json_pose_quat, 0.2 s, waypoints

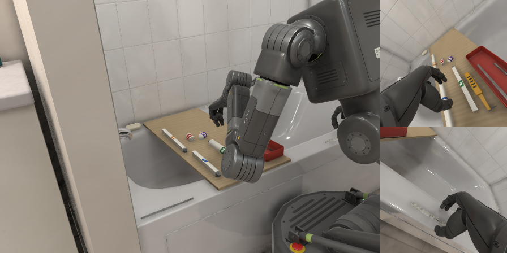R 282 -360 47, 0 0 -100, 99 -11 0, 48, tips 15 15 124, 24 76 126, 7 79 125, -10 40 66, -22 39 60. L 462 150 164, 0 0 -100, -100 5 0, 47, tips 15 -15 124, 24 -76 126, 6 -79 125, -10 -40 66, -21 -39 60. Base. Camera -392 860 660, 77 -50 -41, -57 -82 -8
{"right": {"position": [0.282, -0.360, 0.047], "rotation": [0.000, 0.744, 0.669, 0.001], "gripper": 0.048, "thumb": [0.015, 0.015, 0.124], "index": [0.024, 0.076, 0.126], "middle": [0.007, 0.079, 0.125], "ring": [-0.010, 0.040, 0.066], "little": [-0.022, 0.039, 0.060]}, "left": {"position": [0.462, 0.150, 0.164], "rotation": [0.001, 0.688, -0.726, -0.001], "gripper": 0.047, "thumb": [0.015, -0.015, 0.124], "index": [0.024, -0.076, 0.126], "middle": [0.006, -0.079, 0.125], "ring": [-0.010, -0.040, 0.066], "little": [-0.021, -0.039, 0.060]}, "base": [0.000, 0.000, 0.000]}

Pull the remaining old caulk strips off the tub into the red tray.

{"right": {"position": [0.280, -0.358, 0.045], "rotation": [0.000, 0.749, 0.663, 0.001], "gripper": 0.031, "thumb": [0.015, 0.025, 0.124], "index": [0.024, 0.070, 0.126], "middle": [0.007, 0.067, 0.125]}, "left": {"position": [0.460, 0.214, 0.163], "rotation": [0.001, 0.678, -0.735, -0.002], "gripper": 0.031, "thumb": [0.015, -0.024, 0.124], "index": [0.024, -0.070, 0.126], "middle": [0.006, -0.067, 0.125]}}
